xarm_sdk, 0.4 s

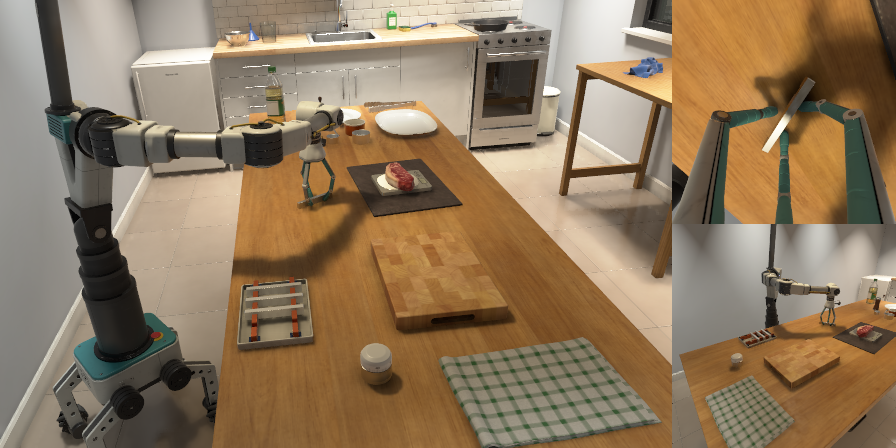R 625 -310 15, 1 3 -100, -11 -99 -3, 41, tips 0 -18 200, 27 16 200, -27 16 199. Base. Camera -413 -1569 783, 59 66 -47, 73 -68 -4
arm.set_servo_cartesian([625.2, -309.7, 14.9, -178.2, -0.2, -6.4])
arm.set_gripper_position(197)
arm.move_thumb(0.0, -17.6, 199.8)
arm.move_index(27.3, 15.6, 199.8)
arm.move_middle(-26.5, 16.0, 199.5)
base.move(0.0, 0.0, 0.0)

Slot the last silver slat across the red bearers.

arm.set_servo_cartesian([624.3, -310.6, 15.3, -178.1, -0.2, -6.4])
arm.set_gripper_position(148)
arm.move_thumb(0.0, -4.7, 198.8)
arm.move_index(21.3, 12.6, 199.8)
arm.move_middle(-21.5, 12.0, 199.5)
base.move(0.1, 0.0, 0.0)
